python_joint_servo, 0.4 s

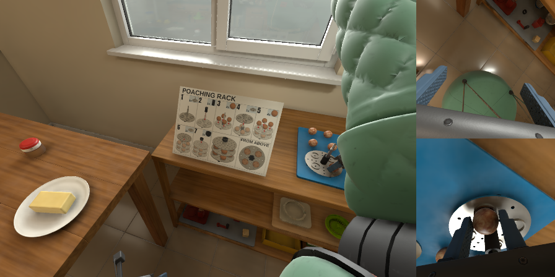R joints 124 24 127 127 104 45 27, 367 -689 847, 28 1 -96, -3 100 0, 39. L joints -33 5 -17 143 5 -90 4, 332 95 692, 27 -25 -93, -26 -95 18, 110. Torso joints 673. Base. Camera 132 -37 1438, 68 -29 -68, -39 -92 0
right.servo_j([2.170, 0.419, 2.215, 2.217, 1.822, 0.787, 0.473])
right.gripper.move(0.039)
left.servo_j([-0.572, 0.088, -0.298, 2.493, 0.079, -1.572, 0.061])
left.gripper.move(0.110)
torso.move(0.673)
base.move(0.000, 0.000, 0.000)

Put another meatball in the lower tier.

right.servo_j([2.178, 0.425, 2.218, 2.217, 1.821, 0.777, 0.469])
right.gripper.move(0.047)
